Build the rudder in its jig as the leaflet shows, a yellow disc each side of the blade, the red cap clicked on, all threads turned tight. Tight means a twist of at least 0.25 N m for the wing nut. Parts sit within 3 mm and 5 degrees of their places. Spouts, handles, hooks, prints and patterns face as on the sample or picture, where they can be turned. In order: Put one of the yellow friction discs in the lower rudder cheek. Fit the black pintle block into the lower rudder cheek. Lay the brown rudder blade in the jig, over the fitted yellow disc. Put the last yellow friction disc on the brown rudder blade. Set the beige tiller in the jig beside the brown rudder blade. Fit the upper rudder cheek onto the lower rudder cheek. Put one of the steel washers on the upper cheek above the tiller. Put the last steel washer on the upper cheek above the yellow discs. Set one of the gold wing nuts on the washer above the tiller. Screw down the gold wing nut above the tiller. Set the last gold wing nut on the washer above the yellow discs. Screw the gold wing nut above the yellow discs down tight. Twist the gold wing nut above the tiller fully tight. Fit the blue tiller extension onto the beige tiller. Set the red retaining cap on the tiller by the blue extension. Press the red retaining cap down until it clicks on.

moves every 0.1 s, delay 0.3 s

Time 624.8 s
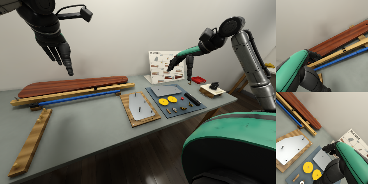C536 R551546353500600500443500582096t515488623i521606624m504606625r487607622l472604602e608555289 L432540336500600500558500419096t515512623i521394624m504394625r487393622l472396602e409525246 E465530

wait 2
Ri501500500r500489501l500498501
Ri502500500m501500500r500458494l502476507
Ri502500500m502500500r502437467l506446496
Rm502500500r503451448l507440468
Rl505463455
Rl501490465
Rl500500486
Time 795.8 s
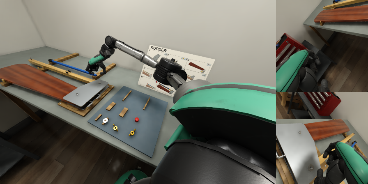C541 R440584375497600500401497485019t517523606i517571608m506543574r490541566l479539559e534547336 L371573256500600500572500430028t516483607i516424608m506457574r490460566l478461560e395537154 E454536

B490515480
B485525467
B481533458
B479536454
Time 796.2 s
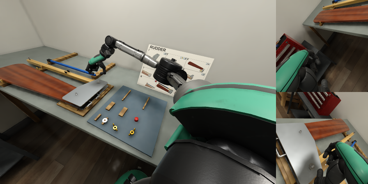C541 R440584375497600500401497485019t517523606i517571608m506543574r490541566l479539559e534547335 L371573256500600500572500430028t516483607i516424608m506457574r490460566l478461560e395537153 E454536

B479536454
B482531459
B486523469
B492513482
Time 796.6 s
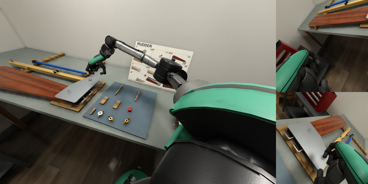C541 R440584375497600500401497485019t517523606i517571608m506543574r490541566l479539559e533547336 L371573256500600500572500430028t516483607i516424608m506457574r490460566l478461560e395537154 E454536

hold
hold
hold
hold
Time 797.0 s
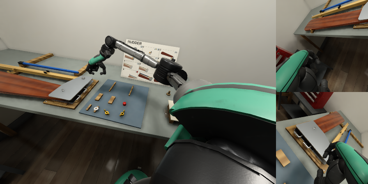C541 R440584376497600501401497485019t517523606i517571608m506543574r490541566l479539559e534547337 L371573256500600501572500430028t516483607i516424608m506457574r490460566l478461560e395537155 E454536

hold
R501499492
R503502486500501500500
R506504477500503500500
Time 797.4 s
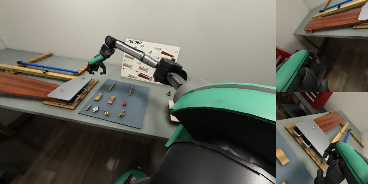C541 R440584375497600500401497485019t517523606i517571608m506543574r490541566l479539559e534547335 L371573256500600500572500430028t516483607i516424608m506457574r490460566l478461560e395537154 E454536

R509504467500504500500
R510504458500504500500
R510505453499505500500
R510506451499505500500
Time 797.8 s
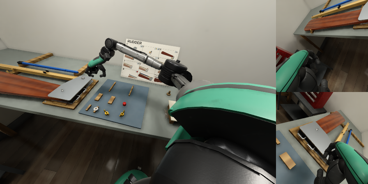C541 R442585367497600501401497488019t517523606i517571608m506543574r490541566l479539559e539548336 L371573256500600500572500430028t516483607i516424608m506457574r490460566l478461560e395537154 E454536

R510506450500505500500
R510508451499504500500e520496496
R509509455499504500500
R508512463499504500500
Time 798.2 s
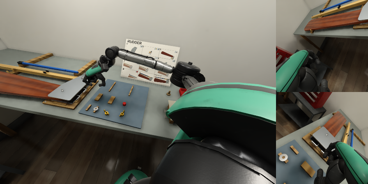C541 R446588347497600501400497496019t517523606i517571608m506543574r490541566l479539559e553549335 L371573256500600500572500430028t516483607i516424608m506457574r490460566l478461560e395537154 E454536

R506514473
R503514484500501499500
R501512493
R501507498
